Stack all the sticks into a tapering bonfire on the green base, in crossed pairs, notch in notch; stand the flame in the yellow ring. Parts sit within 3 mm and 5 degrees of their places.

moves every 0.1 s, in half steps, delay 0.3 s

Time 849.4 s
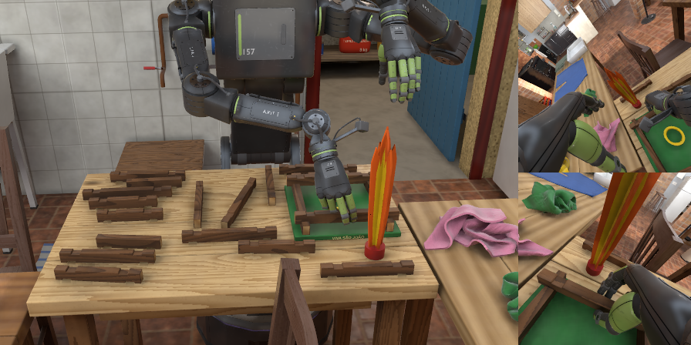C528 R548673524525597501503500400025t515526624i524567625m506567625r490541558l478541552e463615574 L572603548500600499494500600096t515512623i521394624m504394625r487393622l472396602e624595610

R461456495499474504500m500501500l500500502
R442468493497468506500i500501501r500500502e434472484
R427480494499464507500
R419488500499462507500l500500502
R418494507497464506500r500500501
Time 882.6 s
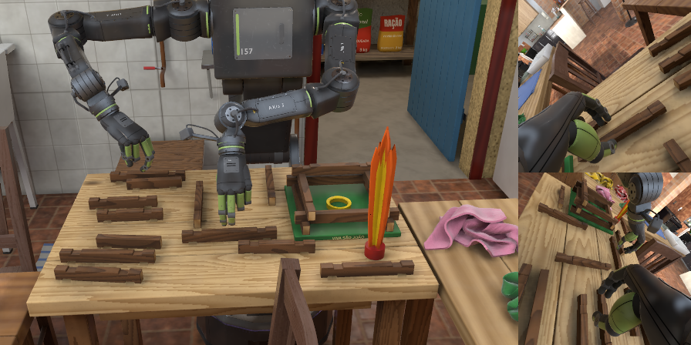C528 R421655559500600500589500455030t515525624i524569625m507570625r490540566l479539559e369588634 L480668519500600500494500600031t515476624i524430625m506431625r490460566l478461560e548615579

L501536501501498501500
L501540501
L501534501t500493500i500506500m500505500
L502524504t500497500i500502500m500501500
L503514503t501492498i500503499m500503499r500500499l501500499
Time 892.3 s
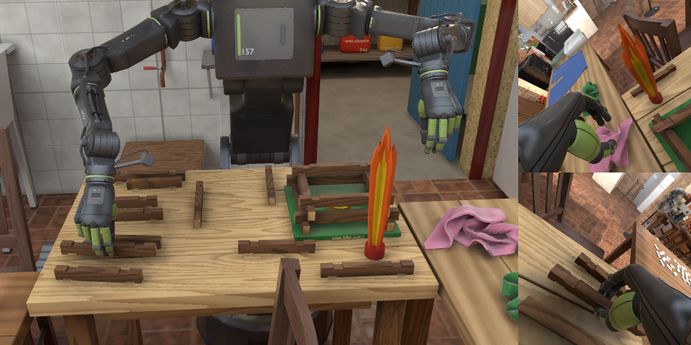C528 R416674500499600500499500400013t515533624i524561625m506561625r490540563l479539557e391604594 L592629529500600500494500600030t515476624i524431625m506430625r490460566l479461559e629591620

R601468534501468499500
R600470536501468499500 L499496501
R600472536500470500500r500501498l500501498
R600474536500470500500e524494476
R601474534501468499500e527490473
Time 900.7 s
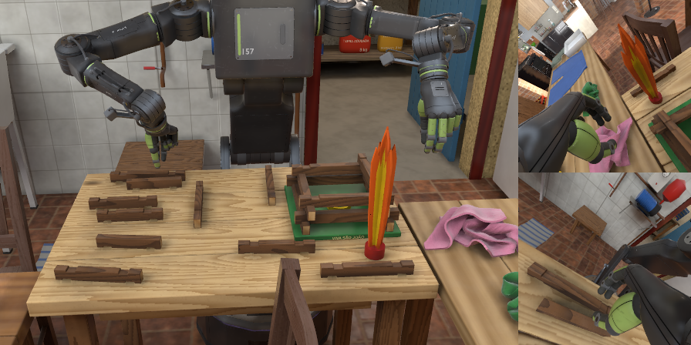C528 R427668591500600500503500600028t515525624i524568625m507569625r490540566l478539560e378600610 L592628529500600499494501600030t515476624i524431625m506430625r490460566l479461559e629591620

hold
hold
hold
hold
R501500501
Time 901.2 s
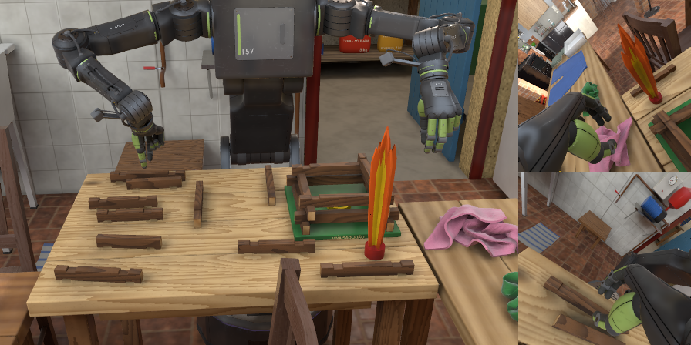C528 R419669593500600500500500600028t515525624i524568625m507569625r490540566l478539560e374597617 L592629529500600500494500600030t515476624i524431625m506430625r490460566l479461559e629591620

hold
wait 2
R501518501
R500538503
R500542503500498500500
R500534503t500506500i500495500m500494500
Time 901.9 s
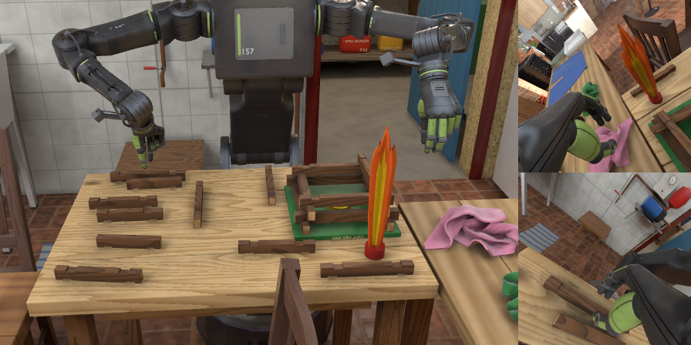C528 R419670593500600500500500600028t515525624i524568625m507569625r490540566l478539560e375598617 L592628529500600499494500600030t515476624i524431625m506430625r490460566l479461559e629591620

R500524503t500510500i500490500
R500516500t500505500i500493500
Rt500504500i499495500m500494500
R500500503t500502499i499498499m500498499
Rt501510497i499496499m499496498r500501498l501500498
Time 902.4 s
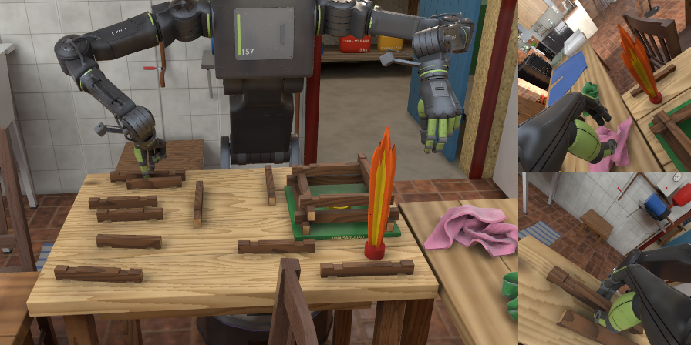C528 R419679593499600500499500600017t515531624i524562625m507563626r490540566l478539560e376601615 L592629529500600499494500600030t515476624i524431625m506430625r490460566l479461559e629591620

Rt502517495i499494498m499494497r500500497l501500497
Rt502517495i499493498m499493497
R499496501t502516495i499491497m500492497r500500497l501500497
R499482501r500500497
R504462498499502499500l501500498
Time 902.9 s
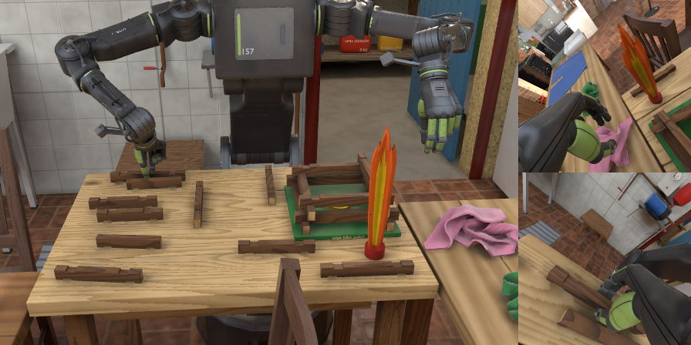C528 R419680593500600500499500600013t515533624i524561625m506561625r490540563l479539558e376602615 L592629529500600499494500600030t515476624i524431625m506430625r490460566l479461559e629591620

R525446490500510500500i498491497r500500497l500500498
R549438482499520501500e509486475
R572440473499528501500r500501497l500500498
R586448464500534500500
R594458461501538499500l500501498
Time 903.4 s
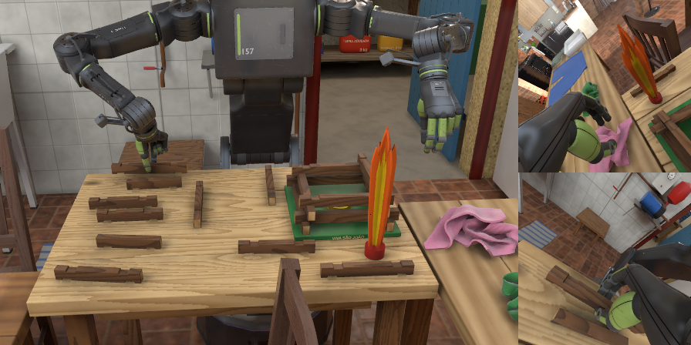C528 R423671591500600500504500600013t515533624i524561625m507561625r490540560l479539554e376600615 L592628529500600499494501600030t515476624i524431625m506430625r490460566l479461559e629591620

R593464462500540500500
R593466462500538500500t501516495r499501499
R594468464500538500500e542504447
R594472464500538500500r499501499l500501499e543502450
R593474462499538499500e546504452
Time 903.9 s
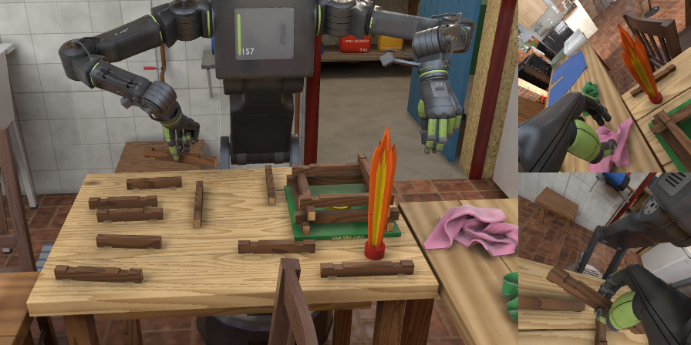C528 R447659581499600500537501593013t515533624i524561625m507561625r490541557l479540552e383600602 L592629529500600500494500600030t515476624i524431625m506430625r490460566l479461559e629591620

R593476462499538499500e546502455
R593478462500540500500r500502499l500501500e551500455
R593482462500540500500e551498458
R594482461499538499500
R593484462499538499500
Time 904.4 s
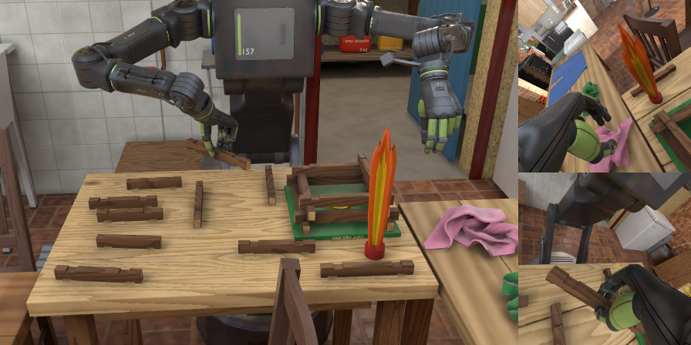C528 R473652570499600501567501574013t515533624i524561625m507561625r490542556l478541551e395601589 L593629529500600499494500600030t515476624i524431625m506430625r490460566l479461559e629591620

R591486461499538499500
R591490461497538500500
R593492462497540500500
R591498461499540499500e566490471
R590504460499538499500
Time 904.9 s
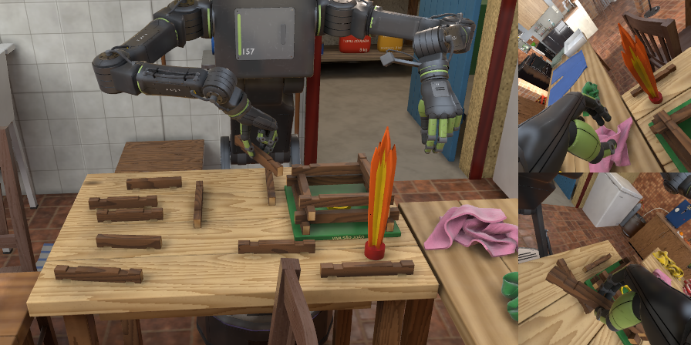C528 R499648559499600501589500545013t515533624i524561625m507561625r490543556l478542551e411601578 L593629529500600500494500600030t515476624i524431625m506430625r490460566l479461559e629591620

R580512464497534500500
R568518472497528500500
R544524481499520499500
R522526490499512499500
R505518497
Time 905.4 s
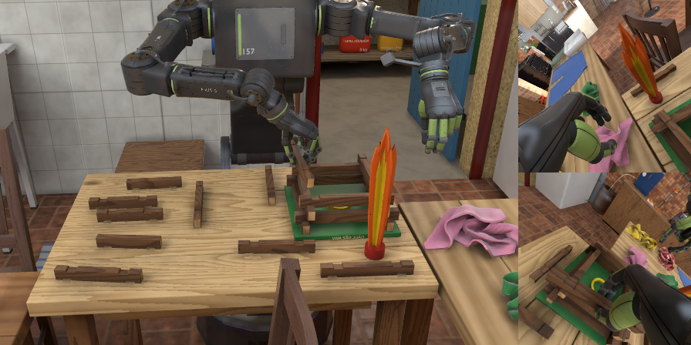C528 R524650549499600502599501513013t515533624i524561625m507561625r490543556l478542551e429600570 L593629529500600500494500600030t515476624i524431625m506430625r490460566l479461559e629591620

hold
hold
hold
hold
hold
R496498502
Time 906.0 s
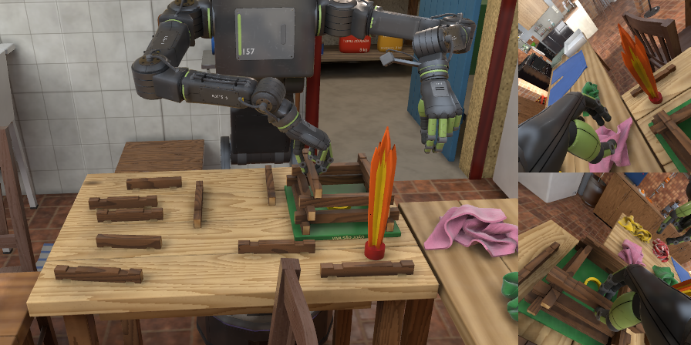C528 R529654547499600501600501505013t515533624i524561625m507561625r490543556l478542551e435602570 L593629529500600499494501600030t515476624i524431625m506430625r490460566l479461559e629591620

hold
hold
R497496503
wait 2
R497500500500502500500
R497506500497504500500
R497510500
R497512503499502499500
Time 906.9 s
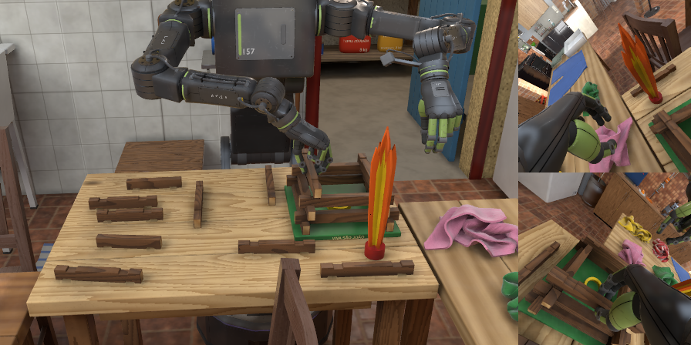C528 R528654547499600501600501505013t515533624i524561625m507561625r490543556l478542551e435602570 L593629529500600499494500600030t515476624i524431625m506430625r490460566l479461559e629591620

R497512503
R497510503
R499506501
hold
hold
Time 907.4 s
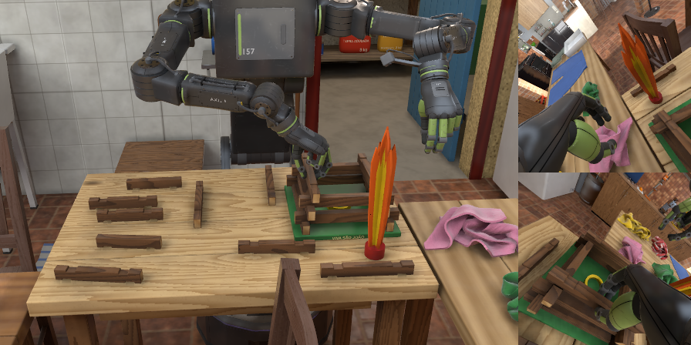C528 R528658547500600500600500503013t515533624i524561625m507561625r490543556l478542551e434604570 L593629529500600499494500600030t515476624i524431625m506430625r490460566l479461559e629591620

hold
R497500503t501508498i499496499m500496499
Rt500499500i500499500m500499500
Rt500498500i500502500m500502500
Rt500496500i500504500m500504500
Rt500494500i500507500m500507500r500499502l500499501
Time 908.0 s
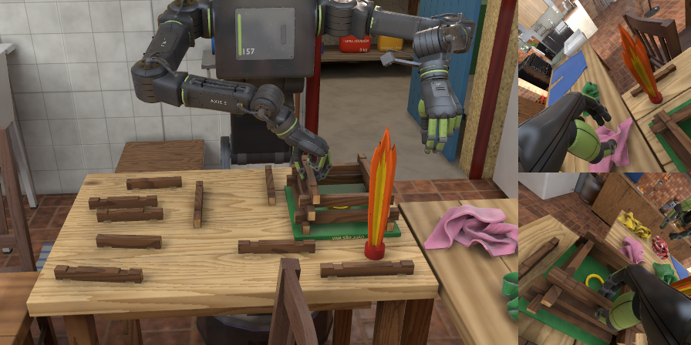C528 R528659547500600500600500503014t515533624i524561625m507561625r490543556l478542551e434604570 L593629529500600499494500600030t515476624i524431625m506430625r490460566l479461559e629591620

R499492501t500499500i500502500m500502500l500500502
R499474501t501496500i500505500m500504500r500498506l501498505
R495456503i500503500r500499503l501497504
R471450506i500503500r500497504l501498505
R442456507500498500500r500498504l501499504
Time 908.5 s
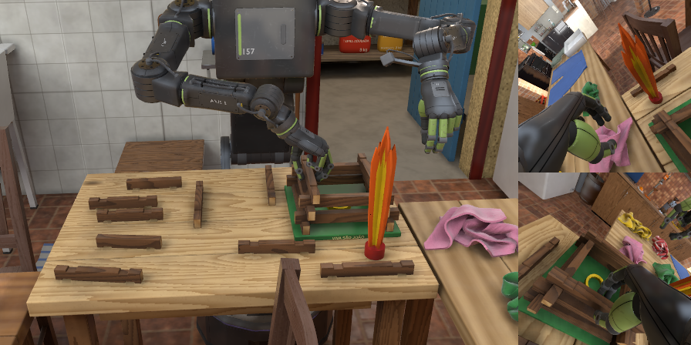C528 R528658547499600500600501503024t514527624i524566625m507567625r490542557l478542552e434604570 L593629529500600500494500600030t515476624i524431625m506430625r490460566l479461559e629591620

R417476509t500499500l500501503
R403496512500498500500l500500502e417496527
R399512514r500500502e415500534
R400522513r500501501e421506540
R402530514501498501500r500501501
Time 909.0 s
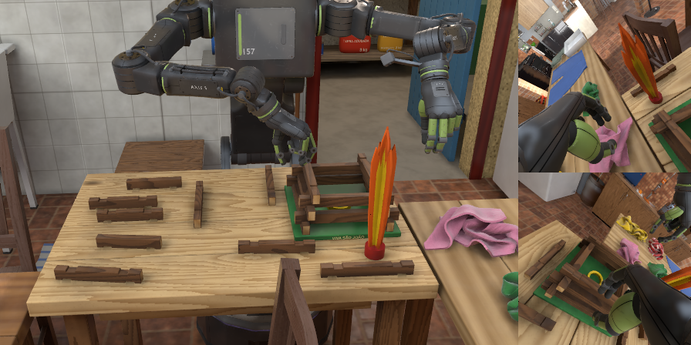C528 R515648548500600499600500504029t515525624i524569625m507569625r490539564l478539559e423600572 L593629529500600499494500600030t515476624i524431625m506430625r490460566l479461559e629591620

R404534514r500501501
R404540514
R406542512
R410544511
R413544510500498500500e456504546
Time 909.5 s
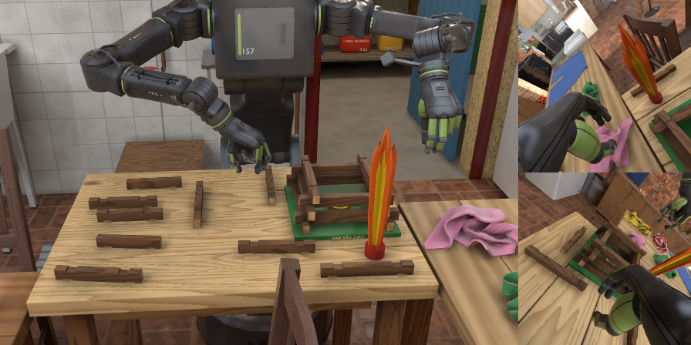C528 R488656551499600500600501505030t515524624i524569625m507569625r490540566l478539560e402602584 L593629529500600499494500600030t515476624i524431625m506430625r490460566l479461559e629591620

R421538510
R434530508
R448518507
R463508505
R480502504
